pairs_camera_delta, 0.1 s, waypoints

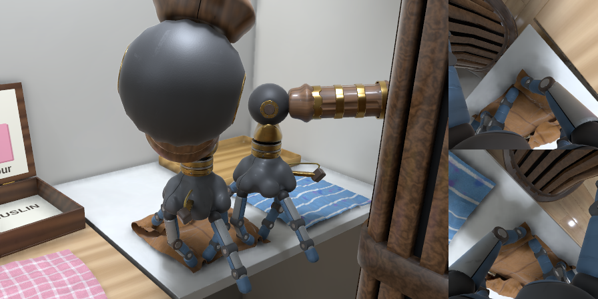R 78 179 1023, -3 94 33, -79 18 -59, 15, tips 0 -5 178, 146 0 157, 0 30 178, -146 0 158. L -55 208 924, -3 94 33, -79 18 -59, 15, tips 0 7 179, 145 0 158, 0 -28 179, -146 0 158. Camera 516, 3 -95 -32

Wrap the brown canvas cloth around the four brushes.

R: position x=-1 y=+1 z=+0 rotation rx=-0.1 ry=-0.9 rz=-0.2 grip=-2 thumb thumb_x=+0 thumb_y=+4 thumb_z=+2 index index_x=+1 index_y=+0 index_z=+0 middle middle_x=+0 middle_y=+0 middle_z=+0 ring ring_x=+0 ring_y=+0 ring_z=+1 | L: position x=-1 y=+1 z=-1 rotation rx=+0.0 ry=-0.9 rz=-0.1 grip=-4 thumb thumb_x=+0 thumb_y=-4 thumb_z=+0 index index_x=+0 index_y=+0 index_z=+0 middle middle_x=+1 middle_y=+0 middle_z=+0 ring ring_x=+0 ring_y=+0 ring_z=+0
